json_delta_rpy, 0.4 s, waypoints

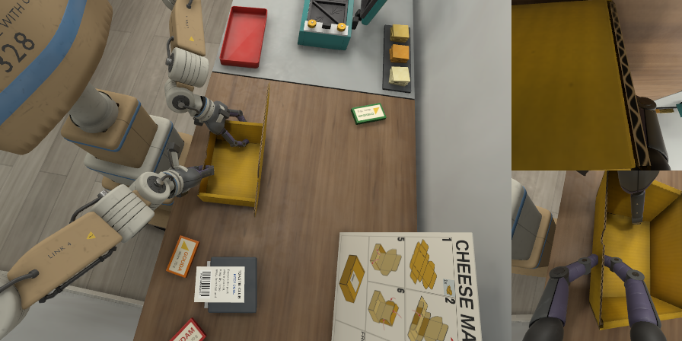R 369 -88 53, 12 56 -82, 96 15 25, 0, tips 0 -4 144, 0 9 145. L 450 57 21, 64 9 -76, -13 99 1, 25, tips 0 20 145, 0 -22 145. Base. Camera 584 -284 724, -10 32 -94, 97 25 -2

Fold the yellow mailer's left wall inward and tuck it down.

{"right": {"position": {"x": -1.4, "y": -1.5, "z": -6.5}, "rotation": {"roll": -0.5, "pitch": 0.5, "yaw": 0.0}, "thumb": {"thumb_x": 0.0, "thumb_y": 11.2, "thumb_z": -5.2}, "index": {"index_x": 0.0, "index_y": -22.8, "index_z": -11.9}}, "left": {"position": {"x": -1.3, "y": 4.9, "z": -2.5}, "rotation": {"roll": -1.0, "pitch": 0.4, "yaw": -0.5}, "grip": 0.06, "thumb": {"thumb_x": 0.0, "thumb_y": -13.1, "thumb_z": -4.2}, "index": {"index_x": 0.0, "index_y": 21.1, "index_z": -6.7}}}
